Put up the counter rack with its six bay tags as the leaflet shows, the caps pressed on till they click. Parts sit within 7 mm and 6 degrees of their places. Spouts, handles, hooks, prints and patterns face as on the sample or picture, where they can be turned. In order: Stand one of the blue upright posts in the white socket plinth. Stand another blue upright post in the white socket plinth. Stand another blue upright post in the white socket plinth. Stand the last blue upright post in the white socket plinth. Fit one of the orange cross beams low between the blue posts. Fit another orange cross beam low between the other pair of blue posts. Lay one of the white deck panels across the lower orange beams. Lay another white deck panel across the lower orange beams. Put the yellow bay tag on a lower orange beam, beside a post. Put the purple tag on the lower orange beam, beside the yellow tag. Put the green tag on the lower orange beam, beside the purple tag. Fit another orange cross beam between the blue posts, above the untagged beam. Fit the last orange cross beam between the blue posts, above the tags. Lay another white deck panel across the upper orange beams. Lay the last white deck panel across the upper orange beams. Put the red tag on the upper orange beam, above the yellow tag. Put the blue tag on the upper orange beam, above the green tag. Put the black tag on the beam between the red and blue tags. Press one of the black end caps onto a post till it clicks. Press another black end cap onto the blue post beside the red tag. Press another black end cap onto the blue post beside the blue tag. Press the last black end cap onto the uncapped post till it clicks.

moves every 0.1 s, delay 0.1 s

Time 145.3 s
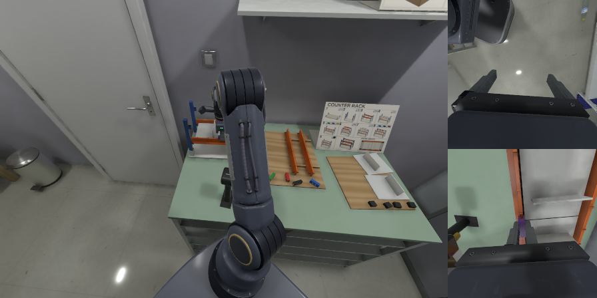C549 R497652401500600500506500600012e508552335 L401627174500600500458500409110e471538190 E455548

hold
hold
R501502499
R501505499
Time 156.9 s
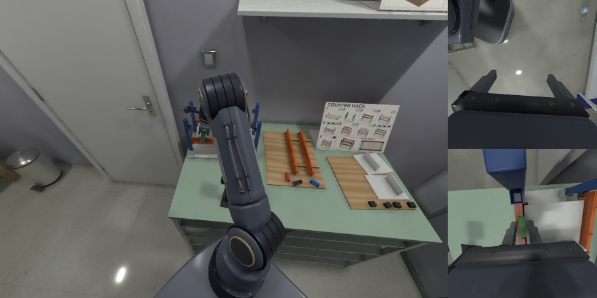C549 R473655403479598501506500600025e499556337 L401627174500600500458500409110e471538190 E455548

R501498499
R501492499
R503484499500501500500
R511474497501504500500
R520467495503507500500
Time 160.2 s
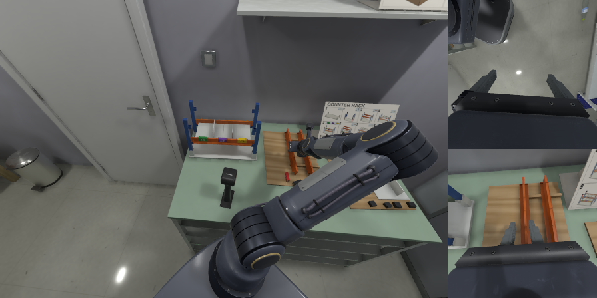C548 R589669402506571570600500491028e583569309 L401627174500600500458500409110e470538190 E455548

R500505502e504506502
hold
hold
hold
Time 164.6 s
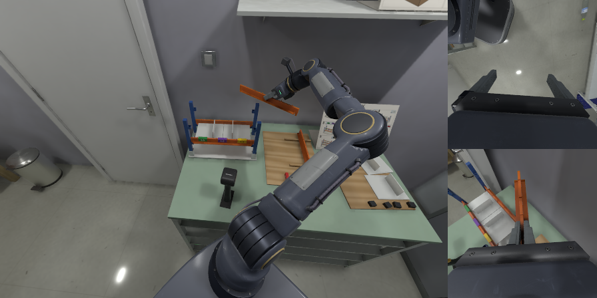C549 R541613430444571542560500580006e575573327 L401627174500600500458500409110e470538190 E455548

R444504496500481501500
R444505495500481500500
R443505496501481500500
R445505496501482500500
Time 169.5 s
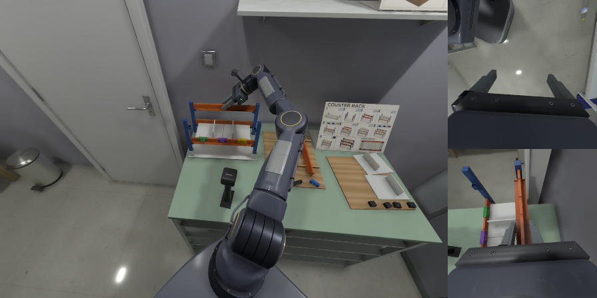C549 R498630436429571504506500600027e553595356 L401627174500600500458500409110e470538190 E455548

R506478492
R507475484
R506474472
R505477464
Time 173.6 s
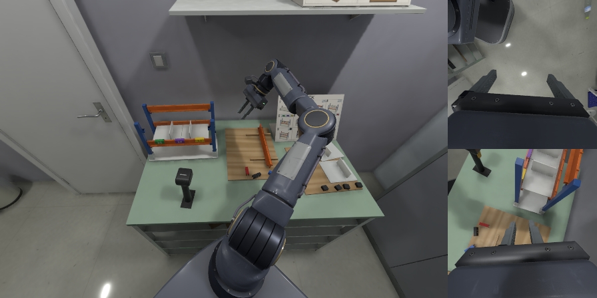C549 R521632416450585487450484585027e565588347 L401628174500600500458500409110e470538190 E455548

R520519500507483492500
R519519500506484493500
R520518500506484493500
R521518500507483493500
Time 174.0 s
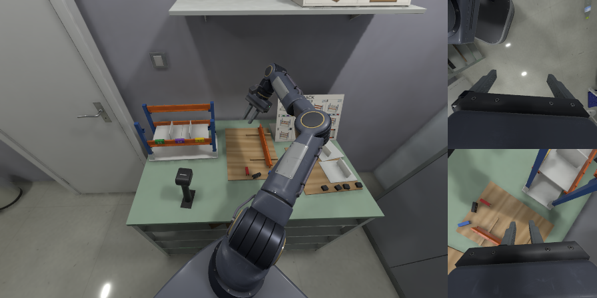C549 R528639416461591485432483571027e564590348 L401628174500600500458500409110e470538190 E455548

R520518500507483493500
R520518501507483493500
R520518501507483493500
R520518501507483493500
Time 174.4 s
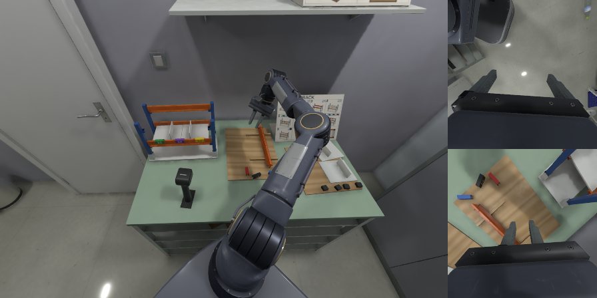C549 R537647417474595486415484550027e566592348 L401628174500600500458500409110e470538190 E455548

R520518501507483493500
R520517502506484493500
R520518502506484493500
R519518502507483493500
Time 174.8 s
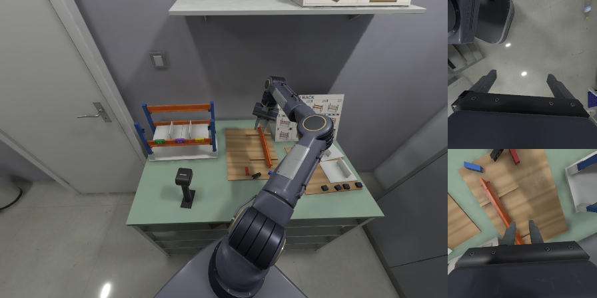C549 R546655418487599490404490527027e568593347 L401628174500600500458500409110e470538190 E455548

R519517501507483493500
R519517502506484494500
R515518502505488495500
R511519501504491496500
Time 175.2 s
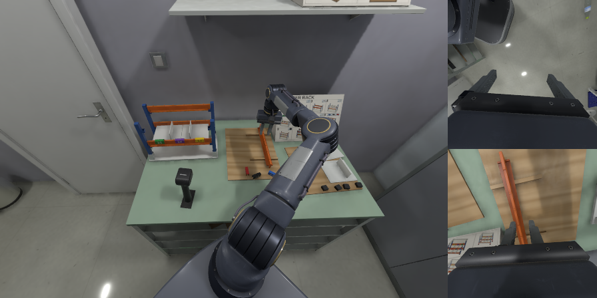C549 R554663419497600497400497502027e571595345 L401628174500600500458500409110e470538190 E455548

R505515500
R501511500501498499500
R499505499
R499501499
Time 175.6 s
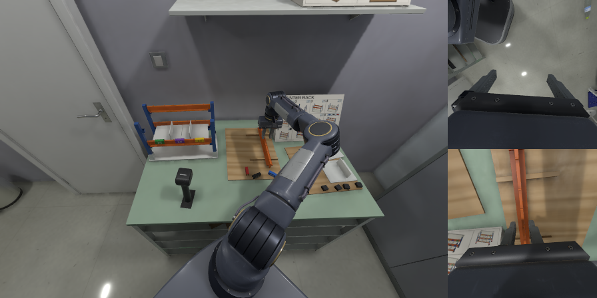C549 R556669420500600500400500496027e573597344 L401627174500600500458500409110e470538190 E455548

R500499499
hold
hold
R500503499
R500508499500501501500
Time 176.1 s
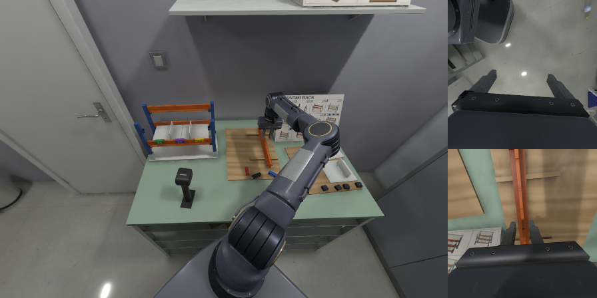C549 R556670419500600500400500496027e573597344 L401628174500600500458500409110e470538190 E455548

R500514499
R500517499
R499518499
R499516499500500500473
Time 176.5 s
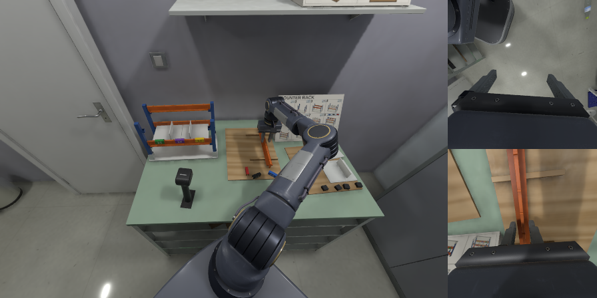C549 R556678419500600500400500497027e573601345 L401627174500600500458500409110e470538190 E455548

R499512499
R500508500
hold
hold
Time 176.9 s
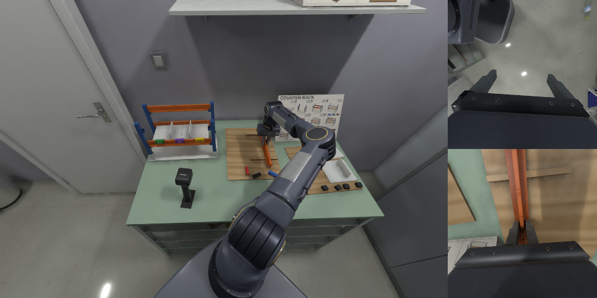C549 R556681419499600500400499497007e573603346 L401627174500600500458500409110e470538190 E455548

hold
R499493499
R499486499501500500500
R498475498
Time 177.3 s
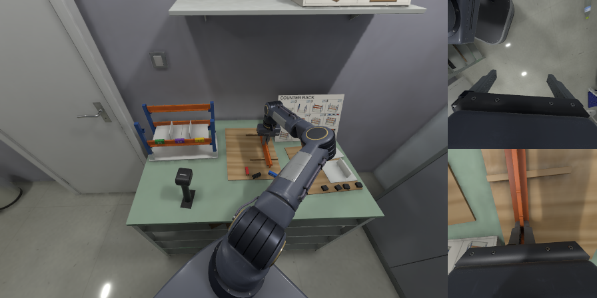C549 R556679419500600500400500497006e573602345 L401627174500600500458500409110e470538190 E455548

R496466495502500500500
R489463489506498500500
R482464483510497500500
R475466476513495500500
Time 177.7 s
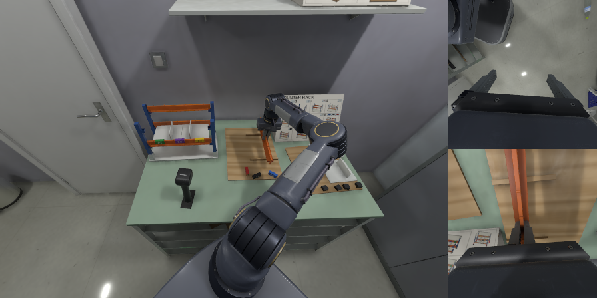C549 R551665415500600508400500495006e576590338 L401627174500600500458500409110e470538190 E455548

R469466471515494500500
R466467468516493500500
R466467467516493499500
R467468468514492498500
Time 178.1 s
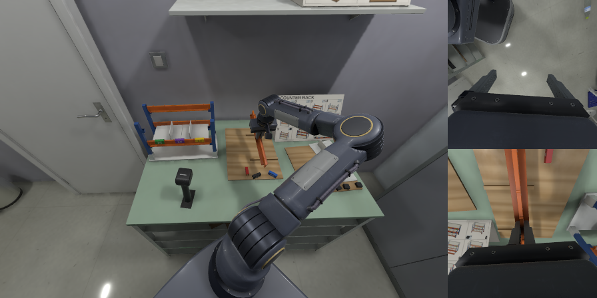C549 R538652403499595531401503486006e578571322 L401628174500600500458500409110e470538190 E455548

R467468468513490497500
R468469468511489496500
R468469468509488494500
R467469468508487493500e488478472
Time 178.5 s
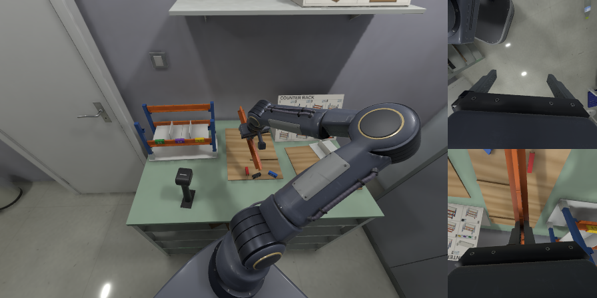C548 R523637388498588548406515470006e571555307 L401628174500600500458500409110e471538191 E455548

R469471469507486492500e499492479
R470471471506485491500e506501486
R470471473505484490500e505504494
R468473477504484489500e499500502
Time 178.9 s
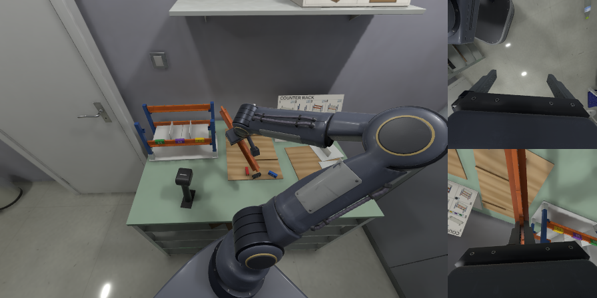C548 R511627376499584554416528454006e571553300 L401628174500600500458500409110e470538191 E455548

R468477483502485490500e491495508
R465481490500484490500e481489511
R464486497498484491500e471484511
R462491504496484491500e458478509
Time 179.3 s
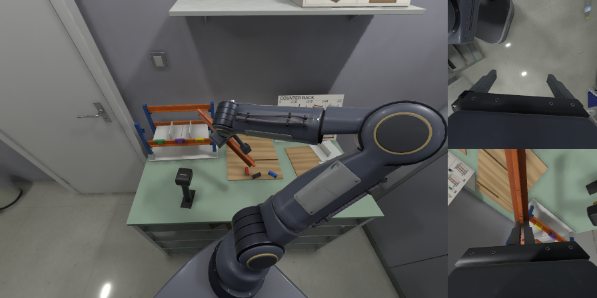C548 R495620372499585553436540434006e563548304 L401628174500600500458500409110e470538191 E455548

R462495510494485491500e446473503
R461497515492484491500
R461498517491485492500
R463498517491486494500
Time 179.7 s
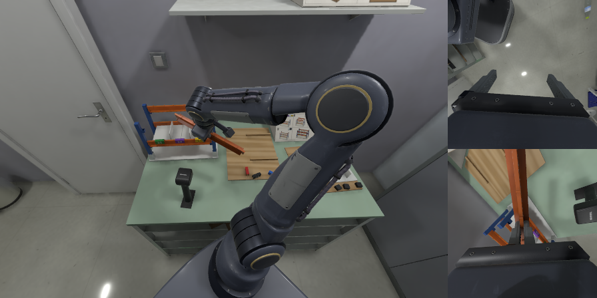C548 R481619377500590543456539419006e535536302 L401628174500600500458500409110e471538191 E455548

R463499517490486495500
R464500517488486496500
R464500516487486496500
R464500514486487497500
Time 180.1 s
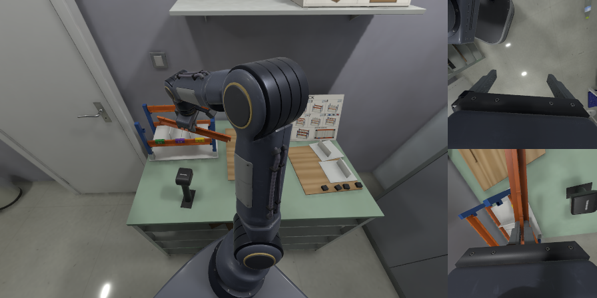C548 R466619384499596527476526407006e508537307 L401628174500600500458500409110e471538190 E455548

R465499513486487498500
R466499513486488499500
R470499513487489499500
R477499510490492499500
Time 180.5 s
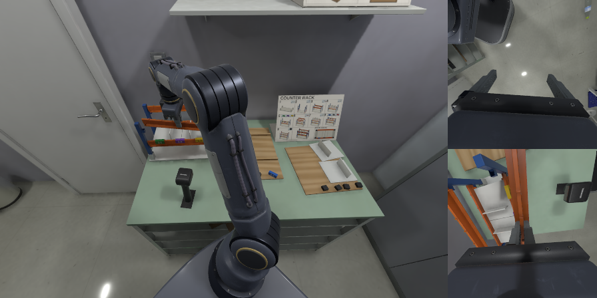C549 R451620389499600506494506400006e492547320 L401628174500600500458500409110e471538190 E455548

R486498506494495499500
R494497502
R499498500499499500500
hold
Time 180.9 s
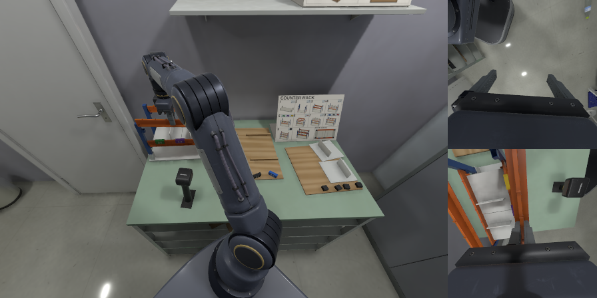C549 R447620391500600500499500400006e488551325 L401628174500600500458500409110e471538190 E455548

hold
hold
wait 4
R501501503
R501504507
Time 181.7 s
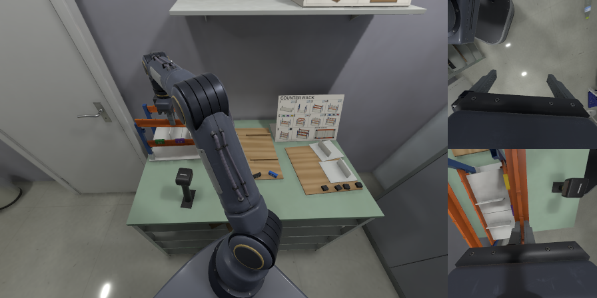C548 R447620392500600500499500400006e488551326 L401628174500600500458500409110e471538190 E455548

R500508511
R499510513501499500500
R497508511
R497506508500498500500
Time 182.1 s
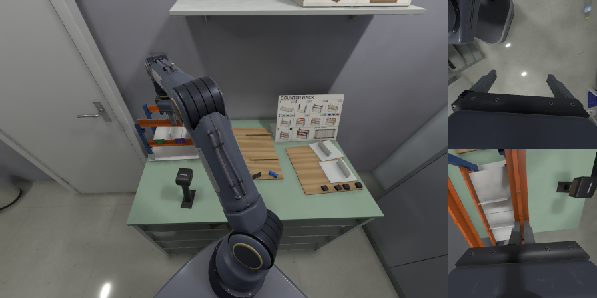C549 R446624397501600501500501400006e486555329 L401628174500600500458500409110e471538190 E455548

R498504506500497501500
R500504506500496500500
R502503505501496500500
R502503503
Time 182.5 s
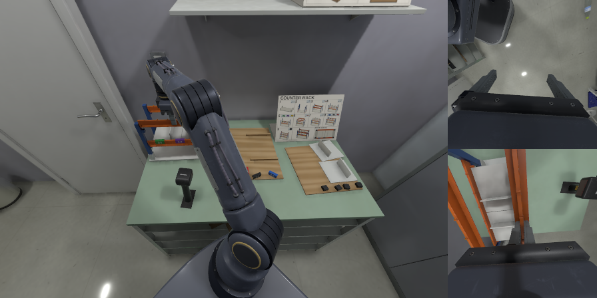C549 R446627399500600501505501400006e485558332 L401628174500600500458500409110e471538190 E455548

R502505501500499500500
R502507500
R501509500
R501509500
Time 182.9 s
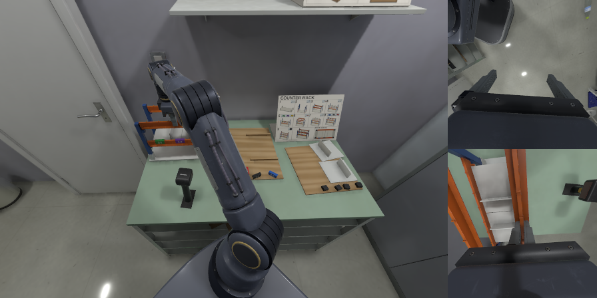C549 R446630400500600501506501400006e485559332 L401628174500600500458500409110e471538190 E455548

R501507499
R501505499
hold
hold
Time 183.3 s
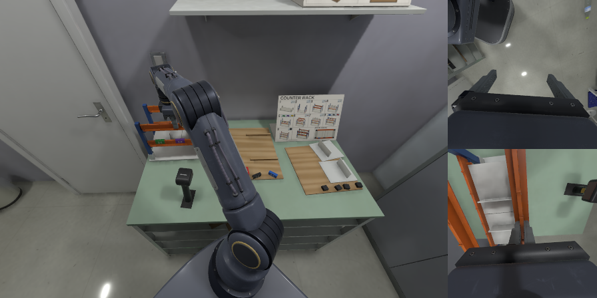C548 R446632400500600501506501400006e484559333 L401628174500600500458500409110e471538191 E455548

R501501500500500500500
hold
R501501499
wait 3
R501502499500500500521
hold
hold
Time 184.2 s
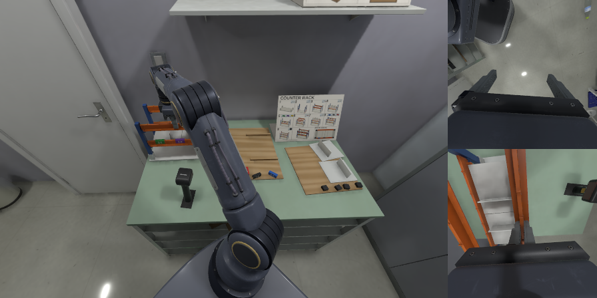C548 R446632400500600501506501400008e484559333 L401628174500600500458500409110e471538191 E455548

hold
hold
hold
R500494500
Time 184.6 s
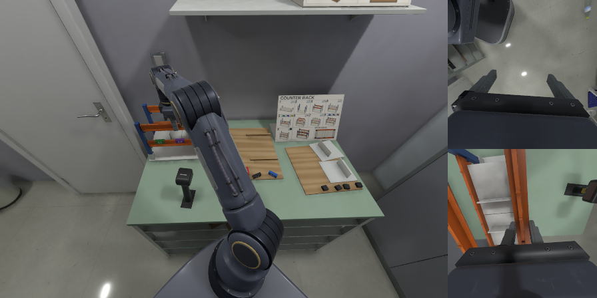C549 R446633400500600501506501400027e484559333 L401628174500600500458500409110e471538190 E455548

R500488500
R505481499500501500500
R514476499501502501500
R527477500502505501500
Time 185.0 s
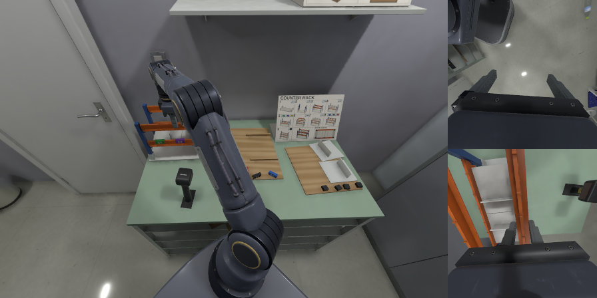C549 R449626400500600501505501400027e487556331 L401628174500600500458500409110e471538190 E455548

R542483500504508502500e524478485
R553488500505511502500e530475482
R556490500505511502500
R556492501504511502500
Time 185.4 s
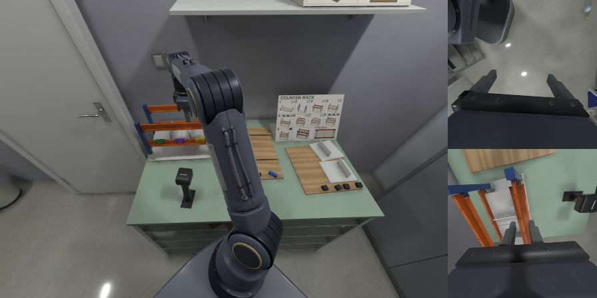C548 R471620400497600508489508401027e499547325 L401628174500600500458500409110e471538190 E455548

R557495501504511502500
R556497500504511502500
R554500500505511503500
R555503500505511503500
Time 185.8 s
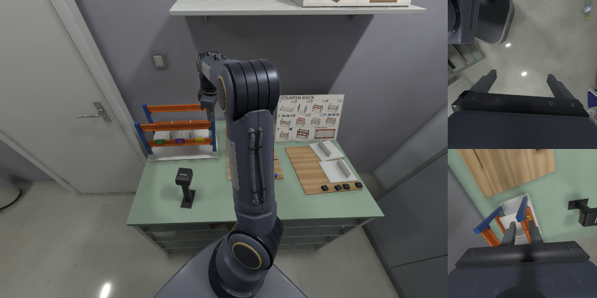C548 R492619401495599515474513404027e513541319 L401628174500600500458500409110e471538190 E455548

R554507500504511503500
R554510500504511503500
R554513500504511504500
R553515500504511504500
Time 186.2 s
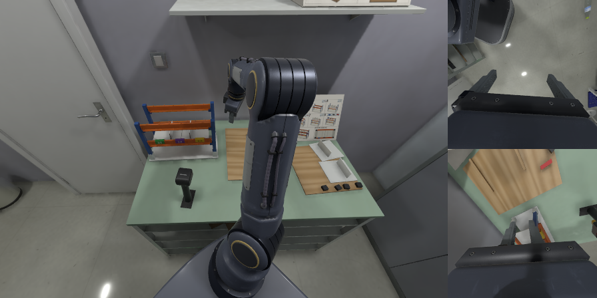C548 R514623401493597521459517410027e524539315 L401628174500600500458500409110e471538190 E455548

R554517501504511504500
R554518501504511504500
R553518501504511504500
R553518500504510504500
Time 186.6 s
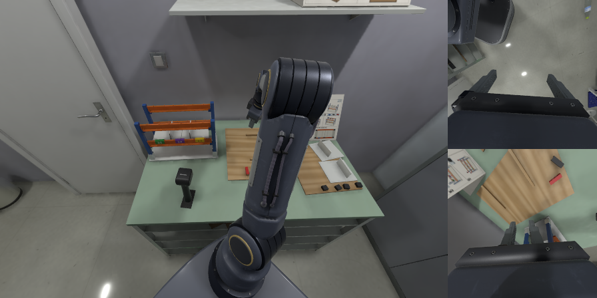C548 R537631402491596528444518419027e529540317 L401628174500600500458500409110e470538191 E455548

R553518500504510504500
R553517500504511504500
R553517501504511504500
R552517501504510505500e508515524
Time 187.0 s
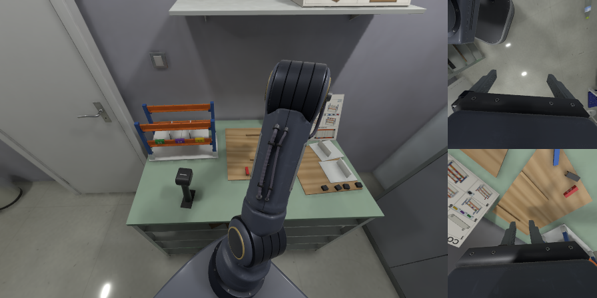C548 R559639402490593535431518430027e532544323 L401628174500600501458500409110e470538190 E455548

R552517501504510505500
R553517500504510505500
R553518500504510506500
R552518500504510506500
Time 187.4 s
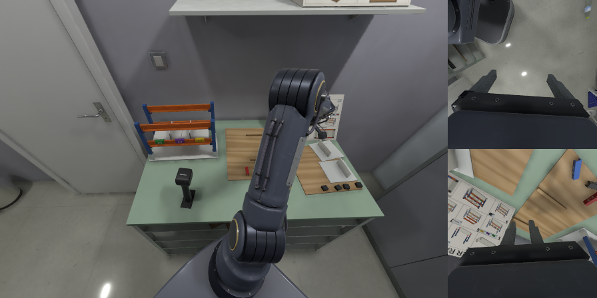C548 R582647403488590541420516442027e539553334 L401628174500600501458500409110e470538190 E455548

R552517500504510506500
R553517500504510506500
R554517500504510507500
R553517501504510507500
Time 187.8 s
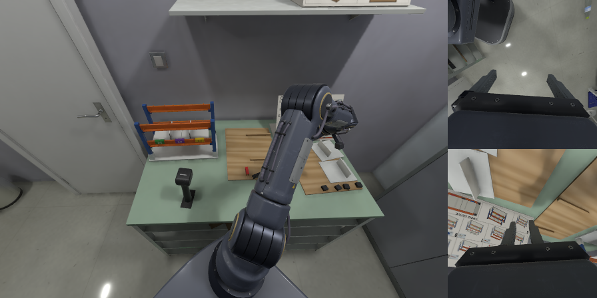C549 R604654403485587548411510455027e552567342 L401628174500600501458500409110e470538190 E455548

R552517500504510506500
R551517500504510506500
R553517500504510506500
R546517501503509505500
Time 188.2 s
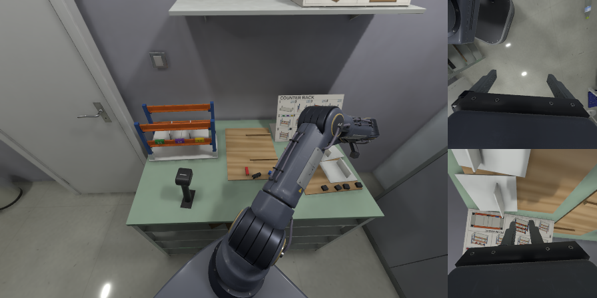C549 R626662404485583554405503468027e568585343 L401628174500600501458500409110e470538190 E455548

R535518502502507504500
R520516504502505502500
R507512504
R500507503
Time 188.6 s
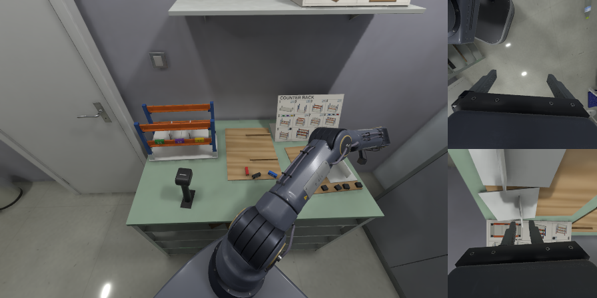C549 R636669405485581557403500475027e577597340 L400628174500600500458500409110e470538190 E455548

R499502501500500500500
hold
hold
hold
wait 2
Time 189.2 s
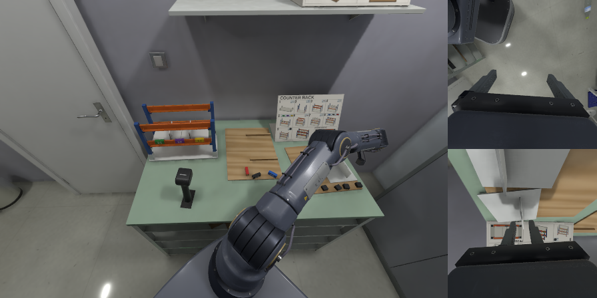C549 R636670405485581557403500475027e577598340 L400628174500600500458500409110e470538190 E455548

hold
R498499500
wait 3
R499503503
R498507506
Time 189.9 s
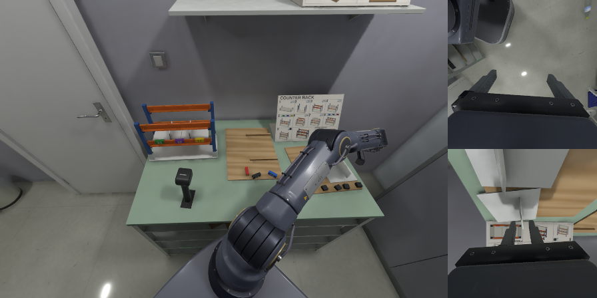C548 R636670406485581557403500475027e577599341 L400628174500600500458500409110e470538190 E455548

R497512510
R497514512
R496517512
R497514511500500500473
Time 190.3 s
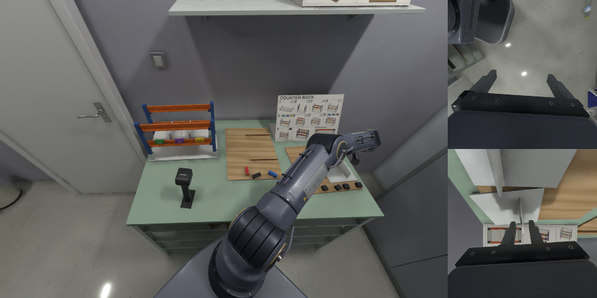C549 R635677410485581557403500475027e578605341 L400628174500600500458500409110e470538190 E455548

R497510508
R498506504
R499502502
hold
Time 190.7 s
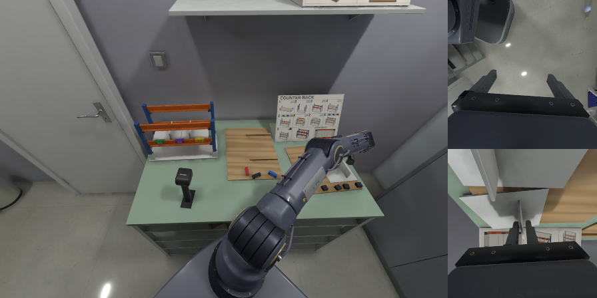C549 R634680413485581557403500475003e578609342 L400628174500600500458500409110e470538190 E455548

hold
hold
R499494499
R499488499
R498478500
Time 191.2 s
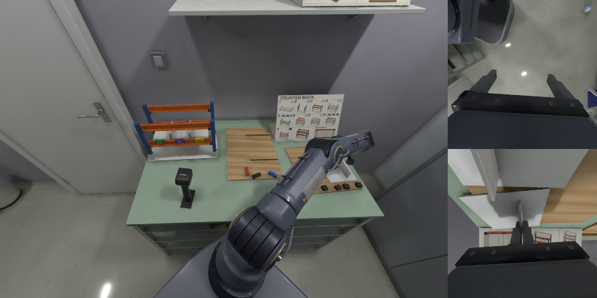C549 R634679413485581557403500475003e578608342 L400627174500600500458500409110e470538190 E455548

R496471500e492482504
R489466500
R481466500
R470466501500501500500
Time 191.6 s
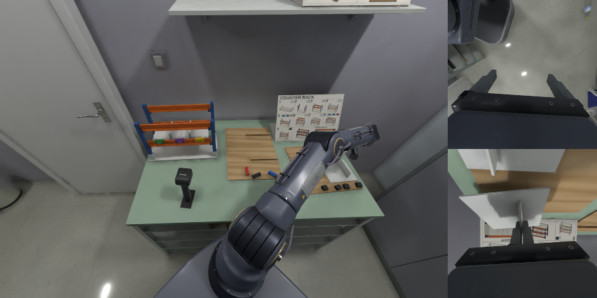C549 R631667413485581557403500475003e572596344 L400627174500600500458500409110e470538190 E455548

R461469501
R454470502500501500500
R452471501500501500500
R451471501500501500500
